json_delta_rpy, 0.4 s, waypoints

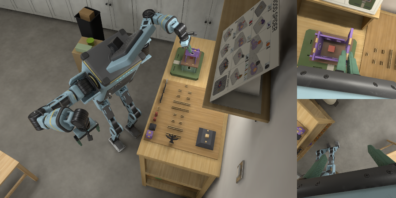R 356 -431 385, 1 1 -100, 0 -100 -1, 110. L 242 580 251, 41 23 -88, 49 -87 0, 6. Base. Camera 1019 -601 1634, -41 38 -83, 69 72 -1

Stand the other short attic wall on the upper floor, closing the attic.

{"right": {"position": {"x": 0.3, "y": 0.0, "z": 0.3}}, "left": {"position": {"x": -2.6, "y": 3.3, "z": -7.0}, "rotation": {"roll": 0.1, "pitch": 0.1, "yaw": 0.1}, "grip": 0.00}, "base": {"forward": 0.0, "left": -0.1, "turn_left": 0.0}}
